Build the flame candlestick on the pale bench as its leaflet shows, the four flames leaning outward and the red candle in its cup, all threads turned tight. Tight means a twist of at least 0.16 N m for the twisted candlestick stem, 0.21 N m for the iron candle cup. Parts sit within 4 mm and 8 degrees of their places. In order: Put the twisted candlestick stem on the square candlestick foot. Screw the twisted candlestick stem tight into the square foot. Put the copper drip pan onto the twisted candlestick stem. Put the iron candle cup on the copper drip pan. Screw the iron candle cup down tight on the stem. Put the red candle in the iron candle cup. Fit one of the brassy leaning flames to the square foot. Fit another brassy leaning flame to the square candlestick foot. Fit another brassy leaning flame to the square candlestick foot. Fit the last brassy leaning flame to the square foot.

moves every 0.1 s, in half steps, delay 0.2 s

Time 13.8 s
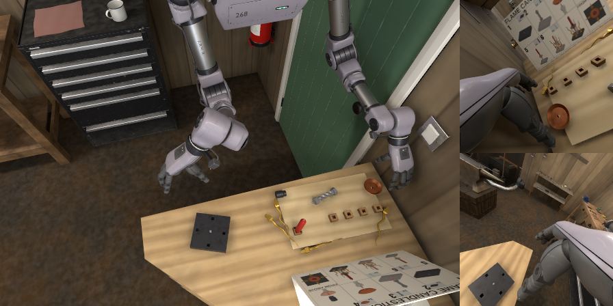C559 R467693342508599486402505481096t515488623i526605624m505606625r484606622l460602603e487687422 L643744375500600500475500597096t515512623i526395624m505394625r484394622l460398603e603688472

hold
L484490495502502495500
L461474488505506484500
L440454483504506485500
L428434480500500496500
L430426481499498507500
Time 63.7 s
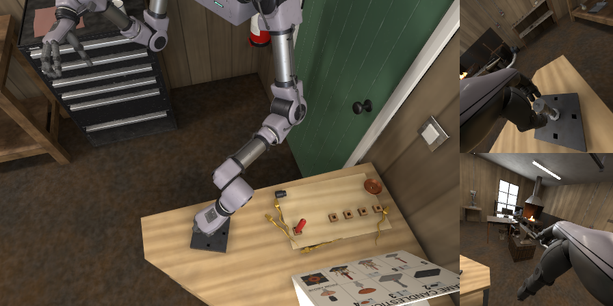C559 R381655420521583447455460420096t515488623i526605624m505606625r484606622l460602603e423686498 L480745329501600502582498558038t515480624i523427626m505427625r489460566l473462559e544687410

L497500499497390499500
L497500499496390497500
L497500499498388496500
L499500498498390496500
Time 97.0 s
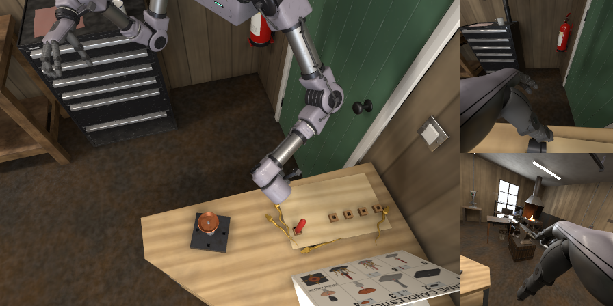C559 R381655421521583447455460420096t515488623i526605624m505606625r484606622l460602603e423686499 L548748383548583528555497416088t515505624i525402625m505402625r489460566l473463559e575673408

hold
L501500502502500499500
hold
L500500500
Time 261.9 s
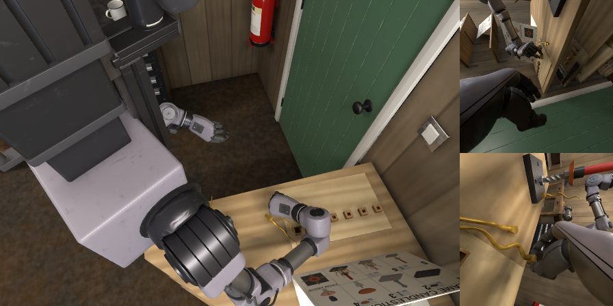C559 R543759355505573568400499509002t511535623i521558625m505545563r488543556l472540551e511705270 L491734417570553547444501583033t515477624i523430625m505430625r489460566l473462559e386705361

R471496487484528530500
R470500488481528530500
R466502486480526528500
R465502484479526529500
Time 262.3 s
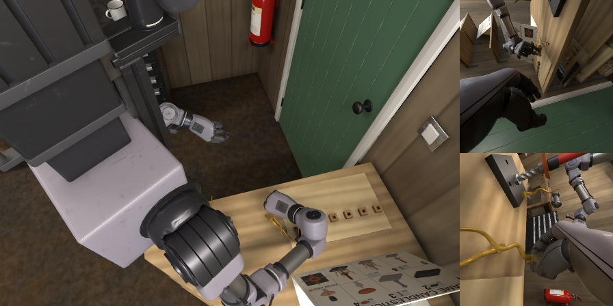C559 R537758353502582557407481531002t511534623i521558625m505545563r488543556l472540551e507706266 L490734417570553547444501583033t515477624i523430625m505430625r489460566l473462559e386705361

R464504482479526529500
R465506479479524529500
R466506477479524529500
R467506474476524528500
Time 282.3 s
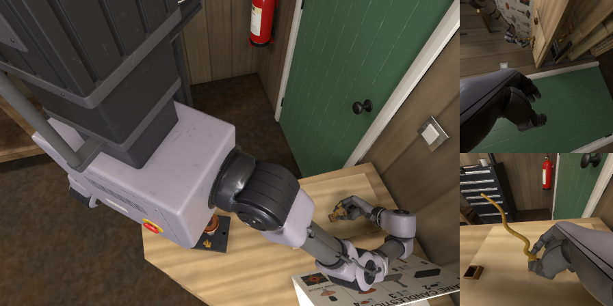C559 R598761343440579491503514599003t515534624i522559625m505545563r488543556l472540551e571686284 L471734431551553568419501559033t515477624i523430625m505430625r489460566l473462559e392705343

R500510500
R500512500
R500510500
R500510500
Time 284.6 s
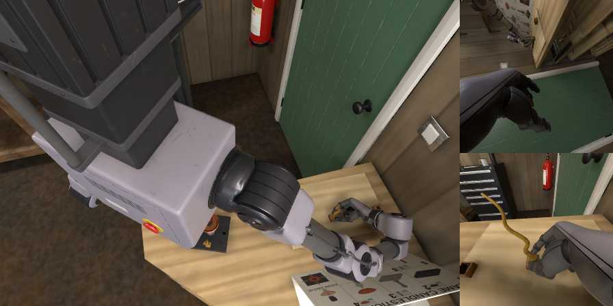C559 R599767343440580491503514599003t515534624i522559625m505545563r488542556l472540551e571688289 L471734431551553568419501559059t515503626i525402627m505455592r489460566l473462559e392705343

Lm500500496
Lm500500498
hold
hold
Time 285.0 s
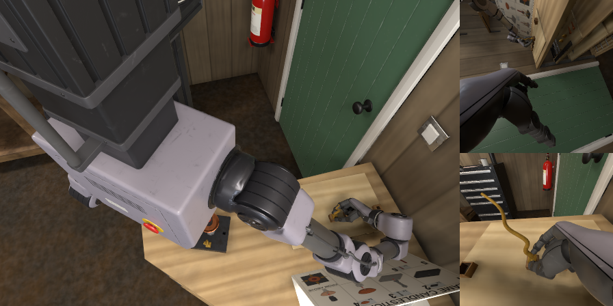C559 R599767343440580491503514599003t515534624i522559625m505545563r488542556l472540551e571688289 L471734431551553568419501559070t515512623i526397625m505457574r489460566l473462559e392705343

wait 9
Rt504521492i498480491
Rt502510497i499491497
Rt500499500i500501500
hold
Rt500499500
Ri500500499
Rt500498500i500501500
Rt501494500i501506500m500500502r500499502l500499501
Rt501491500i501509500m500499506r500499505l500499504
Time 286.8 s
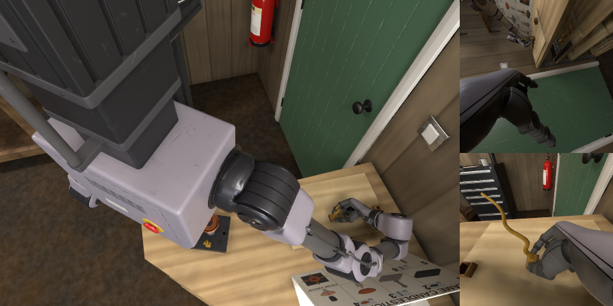C559 R599767343440580491503514599007t514531624i522562625m505545563r488542556l472540551e571688289 L471734431551553568419501559070t515512623i526397625m505457574r489460566l473462559e392705343

Rt500494500i500506500m500500506r500499505l501498505
Rm500500506r500499506l500498505
Rm500500505r500499505l500499504
Rm500499504r500499504l500500503
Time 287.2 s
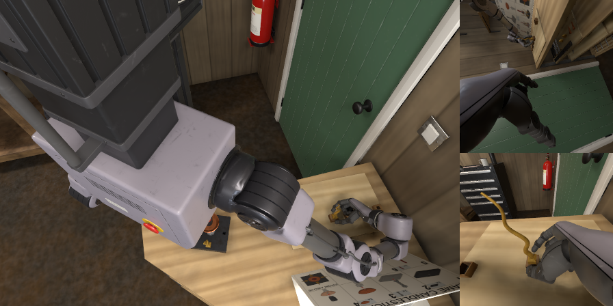C559 R599767343440580491503514599018t515524624i522569625m505544569r489541562l473538556e571688289 L471734431551553568419501559070t515512623i526397625m505457574r489460566l473462559e392705343

Rm500499503
Rr500500501l500500501
Rm500500501
R500498500
R508474503
R520442504
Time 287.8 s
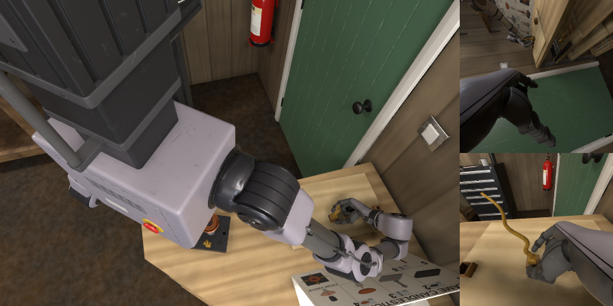C559 R599767343440580491503514599018t515524624i522569625m505543574r489540566l473537559e571688289 L471734431551553568419501559070t515512623i526397625m505457574r489460566l473462559e392705343

R533426517505492488500
R536430540512482474500
R509444567518478473500
R469458585523478484500
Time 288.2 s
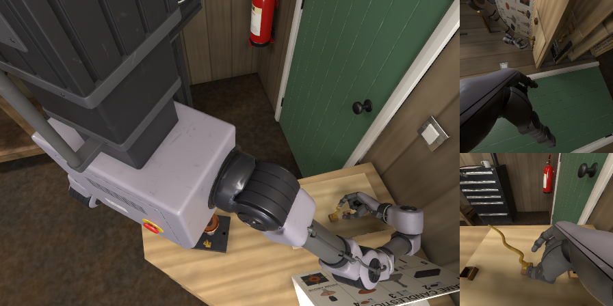C559 R605753348449585491498509600018t515524624i522569625m505543574r489540566l473537559e575683284 L472734431551553568419501559070t515512623i526397625m505457574r489460566l473462559e392705343

R434470587526480494500
R415476581524480499500
R405478570523480502500
R402480563521480503500
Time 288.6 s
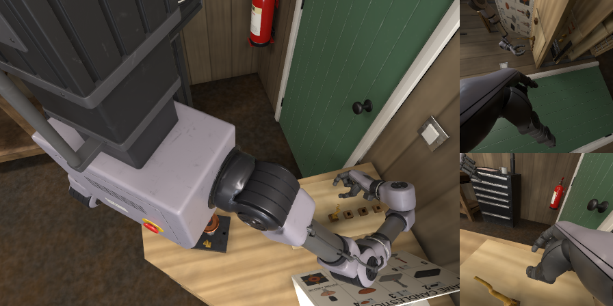C559 R593746366457590499482493598018t515524624i522569625m505543574r489540566l473537559e571687286 L471734431550553568419501559070t515512623i526397625m505457574r489460566l473462559e392705343

R399478557521480503500
R398476556524482504500
R396470552526484503500
R399464548526486503500
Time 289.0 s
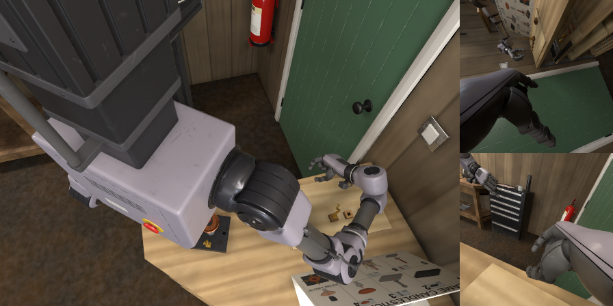C559 R571741379455589507468476592018t515524624i522569625m505543574r489540566l473537559e562694289 L471734431550553568419501559070t515512623i526397625m505457574r489460566l473462559e393705343

R403456542526486503500
R406448536527486500500
R419442530528488497500
R430440526527490496500
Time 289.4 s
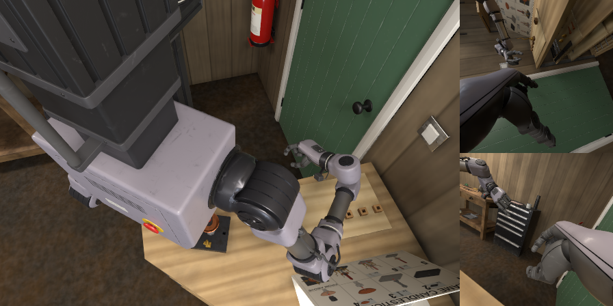C559 R550731389454586520459460582018t515524624i522569625m505543574r489540566l473537559e551700290 L471734431550553568419501559070t515512623i526397625m505457574r489460566l473462559e393705343

R448450522521494494500
R462458519520496495500
R478472513513498496500
hold
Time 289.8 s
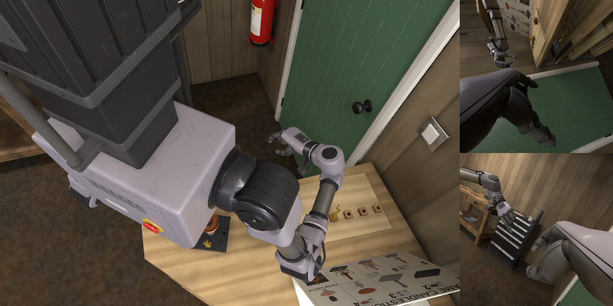C559 R538720394456584532453448571018t515524624i522569625m505543574r489540566l473537559e544703291 L471734431551553568419501559070t515512623i526397625m505457574r489460566l473462559e392705343

R500498500
hold
hold
hold
B500501497
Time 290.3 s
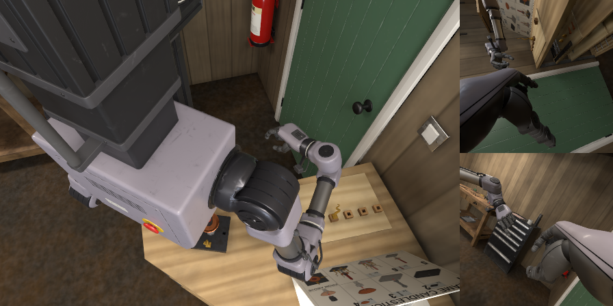C559 R537718395457584534452447570018t515524624i522569625m505543574r489540566l473537559e544704291 L471734431551553568419501559070t515512623i526397625m505457574r489460566l473462559e392705343

B499502493
B499503488
B498504484
B498505479
B498506475
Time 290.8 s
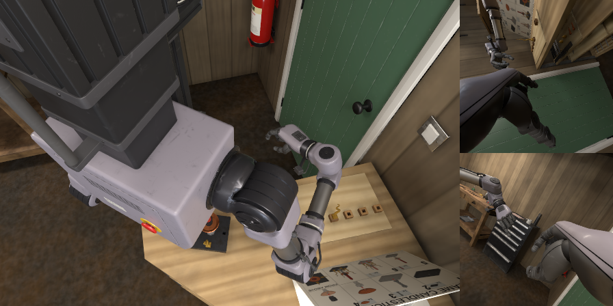C559 R538718393458584535454447571018t515524624i522569625m505543574r489540566l473537559e542704289 L473734431552554566421501561070t515512623i526397625m505457574r489460566l473462559e392705345

B497508470
B496509465
B496510461
B496511458
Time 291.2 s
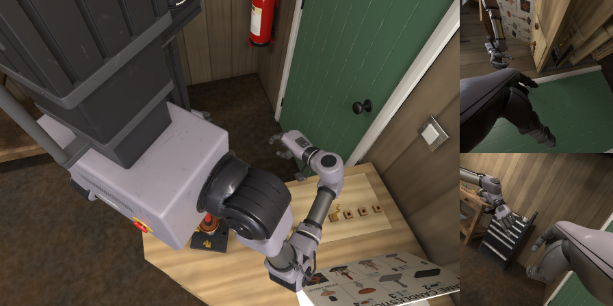C559 R540718387461584538460447575018t515524624i522569625m505543574r489540566l473537559e535704282 L479734430557553562426501567070t515512623i526397625m505457574r489460566l473462559e391705352

B496512453
B496513450
B495514446
B495514443
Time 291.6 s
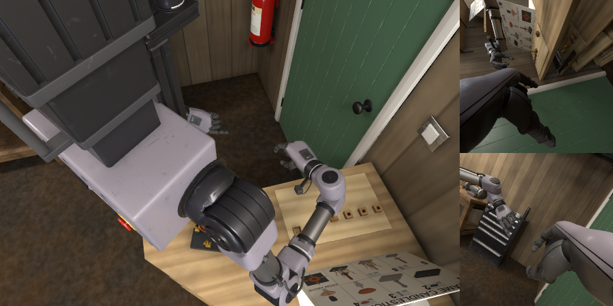C559 R544718377466584543470447579018t515524624i522569625m505543574r489540566l473537559e524704274 L489734428565553554436501577070t515512623i526397625m505457574r489460566l473462559e391705362

B495516438
B495517436
B494517434
B494517431
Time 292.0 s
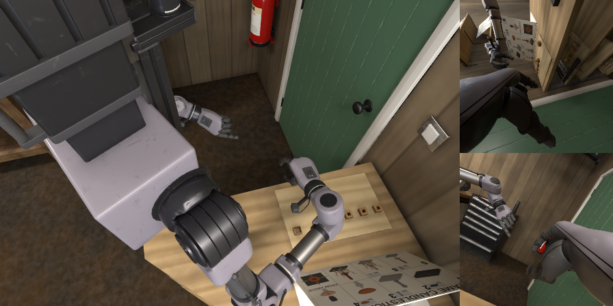C559 R546718363475584549485447583018t515524624i522569625m505543574r489540566l473537559e508704264 L501734423574553541450501587070t515512623i526397625m505457574r489460566l473462559e393705376

B494519426
B493519425
B493520423
B493520421
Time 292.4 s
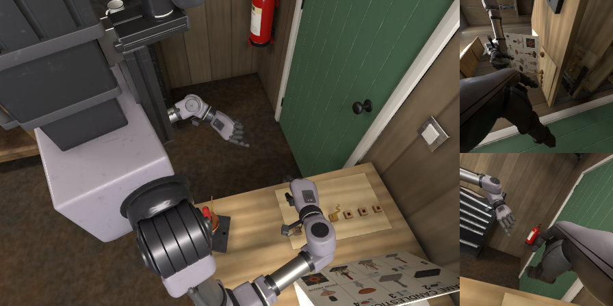C559 R545718345485584553503447585018t515524624i522569625m505543574r489540566l473537559e486704257 L514734413581553525470501595070t515512623i526397625m505457574r489460566l473462559e399705391

B494521420
B493522416
B493522416
B493522414
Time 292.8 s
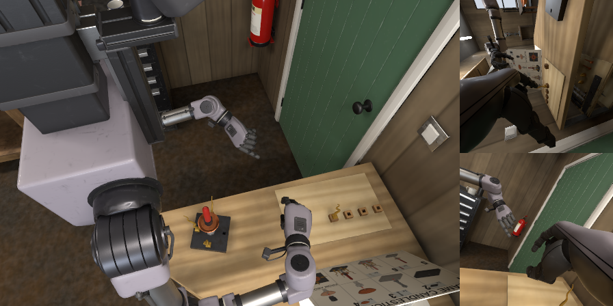C559 R540718326499584555523447582018t515524624i522569625m505543574r489540566l473537559e461704255 L526734400584553505494501600070t515512623i526397625m505457574r489460566l473462559e409705406

B493522413
B493523412
B493523413
B493522414
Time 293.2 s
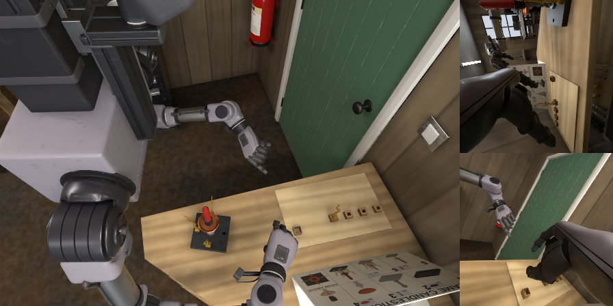C559 R529718308513584553544447573018t515524624i522569625m505543574r489540566l473537559e435704260 L535734383583553483520501598070t515512623i526397625m505457574r489460566l473462559e424705419

B493522414
B493523412
B493522413
B493522414
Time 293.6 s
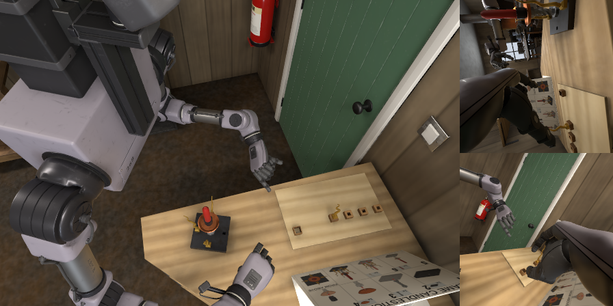C559 R514718293526584548561447559018t515524624i522569625m505543574r489540566l473537559e410704271 L539734364575553462545501589070t515512623i526397625m505457574r489460566l473462559e441705428

B493521417
B493521418
B493521418
B493521421
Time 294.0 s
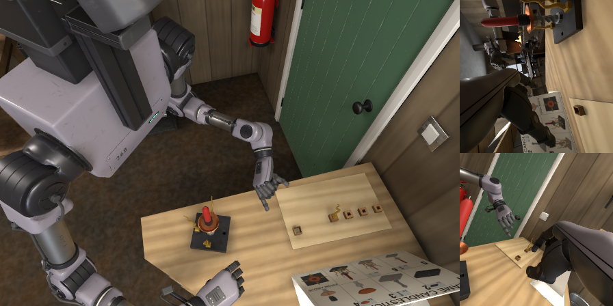C559 R496718283538584540574447541018t515524624i522569625m505543574r489540566l473537559e390704288 L538734345563553444566501575070t515512623i526397625m505457574r489460566l473462559e460705432

B493520424
B494519425
B494518428
B494518429
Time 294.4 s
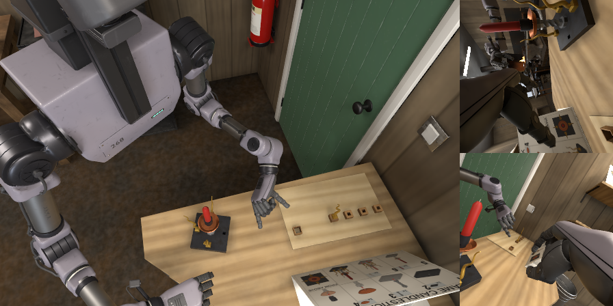C559 R478718278546584530582447523018t515524624i522569625m505543574r489540566l473537559e376704307 L533734328548553430582501557070t515512623i526397625m505457574r489460566l473462559e477705431

B494517434
B494517437
B495516439
B495515442
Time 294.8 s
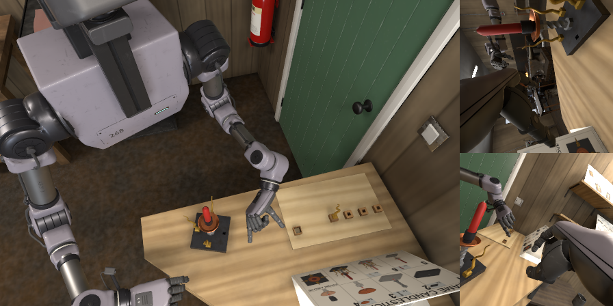C559 R461718277551584520585447505018t515524624i522569625m505543574r489540566l473537559e368704327 L526734315532553422592501539070t515512623i526397625m505457574r489460566l473462559e492705427

B495513446
B495512450
B496512454
B496511459
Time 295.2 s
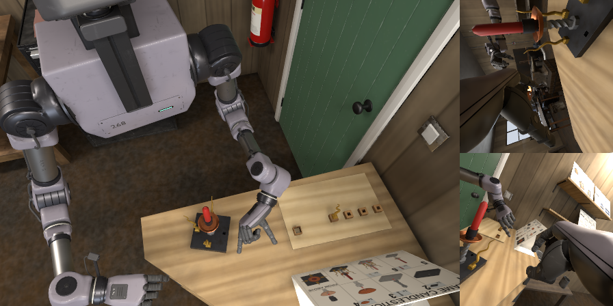C559 R447718279554584510584447491018t515524624i522569625m505543574r489540566l473537559e364704343 L517734305519553418597501523070t515512623i526397625m505457574r489460566l473462559e503705422

B497510462
B497508467
B497507471
B497506476
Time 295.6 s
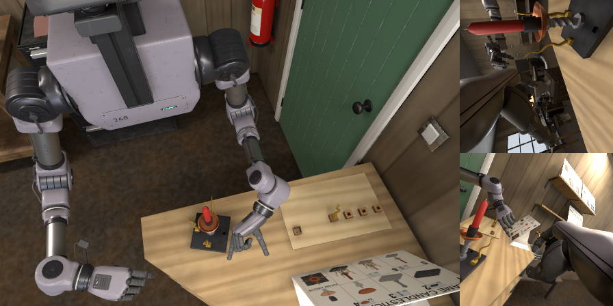C559 R438718282555584504582447480018t515524624i522569625m505543574r489540566l473537559e363704355 L511734299508554416599501511070t515512623i526397625m505457574r489460566l473462559e510705417

B498505480
B499504485
B499503489
B499502494
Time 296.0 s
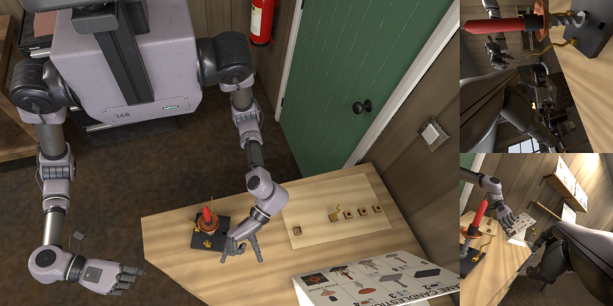C559 R433718284555584500581447475018t515524624i522569625m505543574r489540566l473537559e363704362 L506734296502554416600501504070t515512623i526397625m505457574r489460566l473462559e514705414

hold
hold
hold
hold
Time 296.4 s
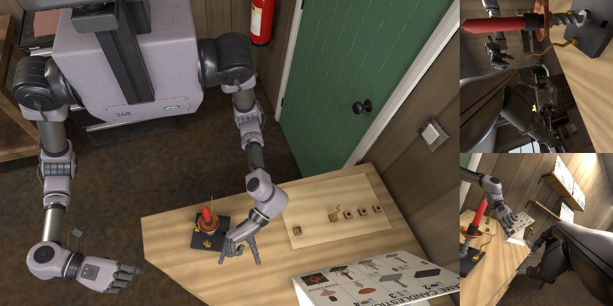C559 R432718285555584499581447473018t515524624i522569625m505543574r489540566l473537559e363704363 L506734296501553416600501502070t515512623i526397625m505457574r489460566l473462559e515705414

hold
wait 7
L521506505508504485500t500493501i500502500
L544512512514508470500t500490501i500505500
L562514516521512462500t499488501i499508500
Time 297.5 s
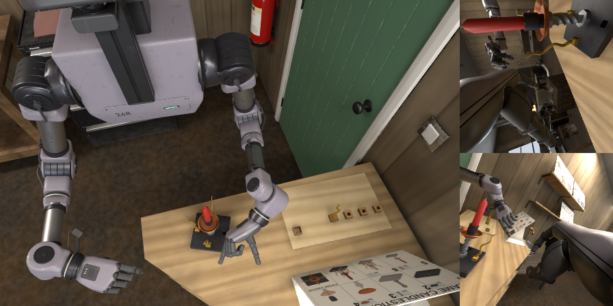C559 R432718285555584499581447473018t515524624i522569625m505543574r489540566l473537559e363704363 L506734296501554416600500502070t515512623i526397625m505457574r489460566l473462559e515705413

L570516519526512458500t499489500i499506499
L576516522527514455500t500489500i500505498
L575516525528514457500t500489500i499505499
L578518530530516458500t500489500i499507500
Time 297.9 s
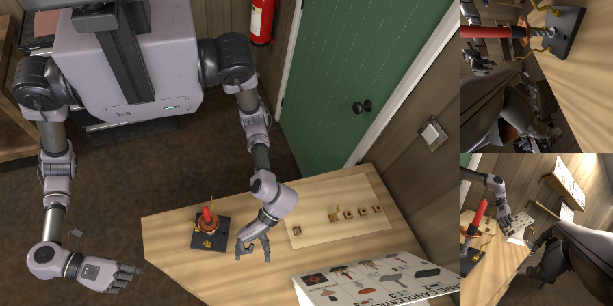C559 R432718285555584499581447473018t515524624i522569625m505543574r489540566l473537559e363704363 L520738300511565425596472490050t515497624i525408626m505457574r489460566l473462559e523704409

L580518534532516457500t500489500i499509500
L582518535535516458500t500490500i499510500
L583520537537516462500t500492500i499511500
L584518538538514463500t500494500i499511500
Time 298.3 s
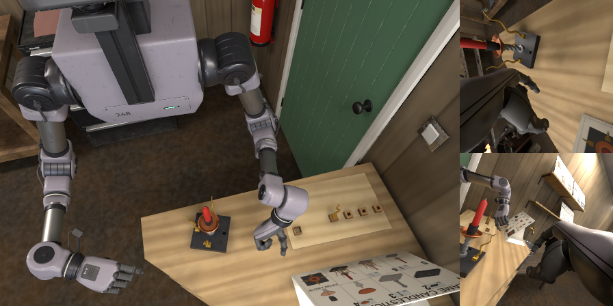C559 R432718285555584499581447473018t515524624i522569625m505543574r489540566l473537559e363704363 L537742307525575438581449471032t515484624i524417626m505457574r489460566l473462559e527704403

L583516541540512464500t501500500i500504500
L585516545541514466500t501484496i498518495m500500498r500500498l500500498
L585516545541514466500t500501500i500502500m500499500r500500501l500501500
L582514548543512465500t500497500i500504500m500500501r500500501
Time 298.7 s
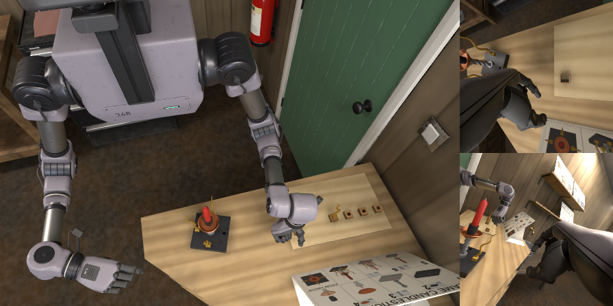C559 R432718285555584499581447473018t515524624i522569625m505543574r489540566l473537559e363704363 L556746317540581457561442447020t515477624i523428626m505457574r489460566l473462559e529704396

L573514548544508467500t499506502i500494502m500500501l500500501
L568512546546506470500
L558512545546504472500
L550512542546502472500t500501500
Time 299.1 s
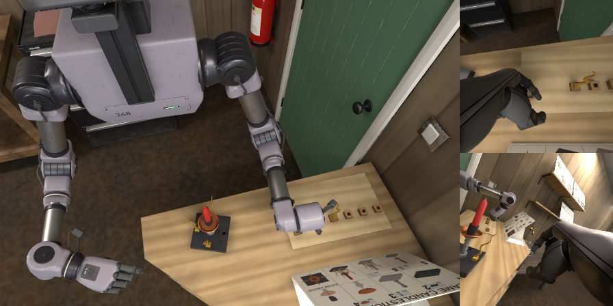C559 R432718285555584499581447473018t515524624i522569625m505543574r489540566l473537559e363704363 L574749328556580479543450425015t515475624i522433625m505456574r489460566l473463559e529704390

L541512538546500475500
L535512529544500480500
L530516523538500487500
L524528517523500493500
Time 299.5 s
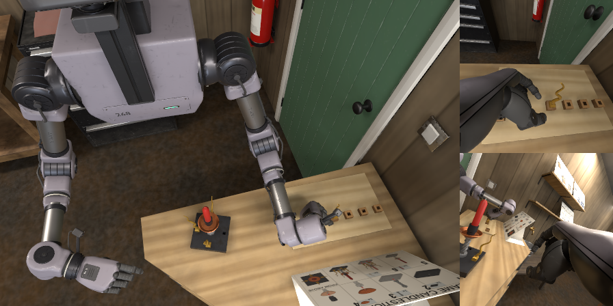C559 R432718285555584499581447473018t515524624i522569625m505543574r489540566l473537559e363704363 L586751338570571504534471411017t515476625i522431625m505456574r489460566l473462559e526705381

L519536511512498496500
L510526506
hold
hold
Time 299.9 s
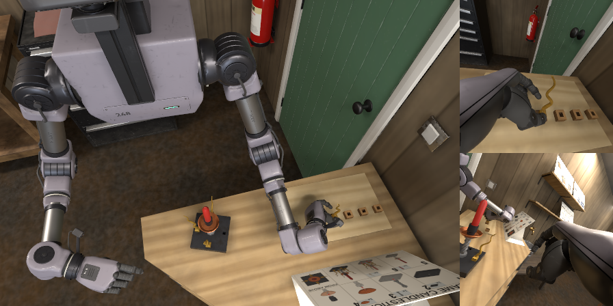C559 R432718285555584499581447473018t515524624i522569625m505543574r489540566l473537559e363704363 L591757342573567516534484407017t515476625i522431625m505456574r489460566l473462559e527704376

L500500500
hold
hold
hold
L508516503498504501500
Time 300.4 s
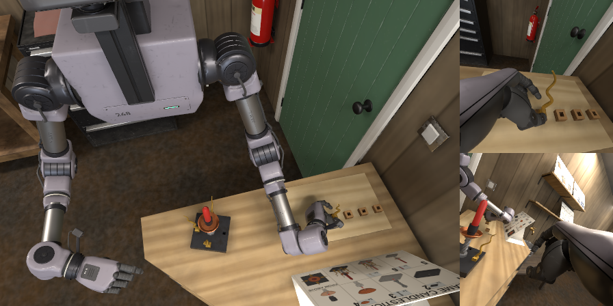C559 R432718285555584499581447473018t515524624i522569625m505543574r489540566l473537559e363704363 L591757342573567515534484407017t515476625i522431625m505456574r489460566l473462559e527704376

L517534503498506501500
L518538504
L516532501
L512526501
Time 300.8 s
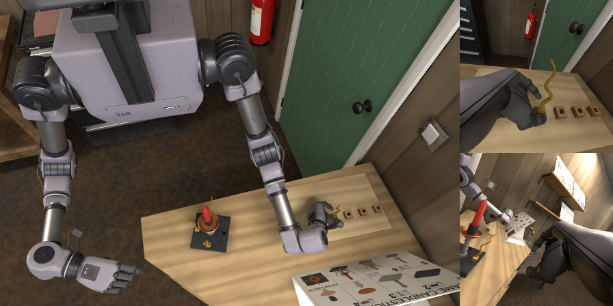C559 R432718285555584499581447473018t515524624i522569625m505543574r489540566l473537559e363704363 L593763342573567513532484407017t515476625i522431625m505456574r489460566l473462559e527703375

L508520503
L503512501
L502504499
hold
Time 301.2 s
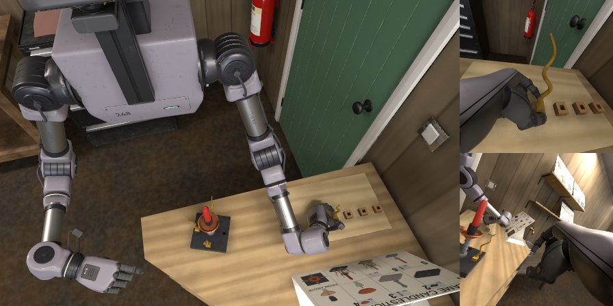C559 R432718285555584499581447473018t515524624i522569625m505543574r489540566l473537559e363704363 L595767342573567513532484407017t515476625i522431625m505456574r489460566l473462559e528703372

hold
Lt500498500i500501500
Lt500494500i499505500
Lt500491500i499508500
Lt500489500i499510500
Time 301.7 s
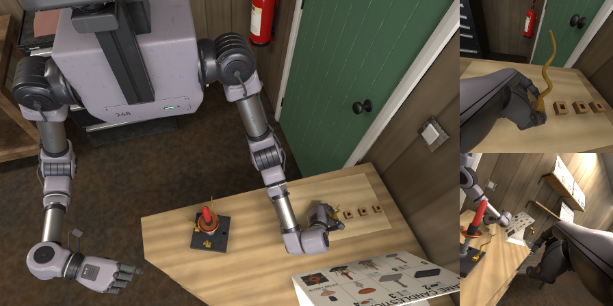C559 R432718285555584499581447473018t515524624i522569625m505543574r489540566l473537559e363704363 L595767342573567513532483407015t515474625i522433626m505456574r489460566l473462559e528703372

Lt500496500i499505500
Li500501500
Lt501491497i499509497m500500499r500500499l500500499
Lt502482493i498518492m500500497r500500497l500500497
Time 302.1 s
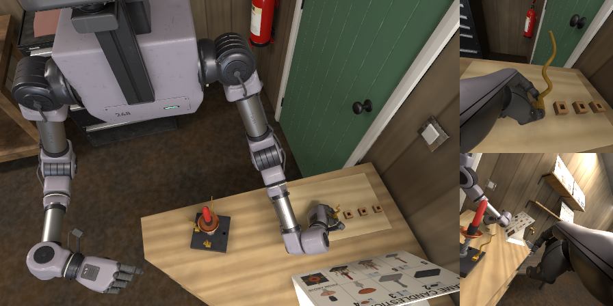C559 R432718285555584499581447473018t515524624i522569625m505543574r489540566l473537559e363704363 L595767342573567513532483407005t515468625i522439626m505456574r489460566l473462559e528703372

Lt503476490i498523489
L500496500t503478491i498523489m500500497r500500497l500500498
L499490498t504477491i498524489m500500497r500500497l500500498
L499482498t504478492m500500497r500500497l500500498
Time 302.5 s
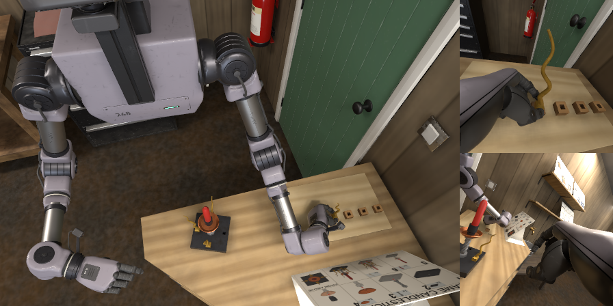C559 R432718285555584499581447473018t515524624i522569625m505543574r489540566l473537559e363704363 L596767342573567513532483407002t514465624i522440625m505456571r489460563l473462556e528703372

L500478500m500500497r500500497l500500498
L501476502
L501476502t507477491i498522490m500500497r500499497l500499498
L500480500
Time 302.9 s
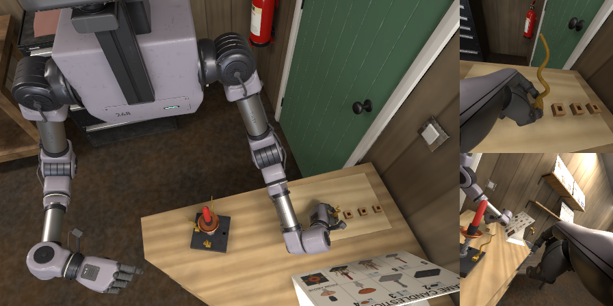C559 R432718285555584499581447474018t515524624i522569625m505543574r489540566l473537559e363704363 L596763342573567513532483407002t511465624i521441625m505456567r489460559l473462554e529703375

L499484498t508477491m500500497r500499498l500499498
hold
Lm500499498r500499499l500499499
hold
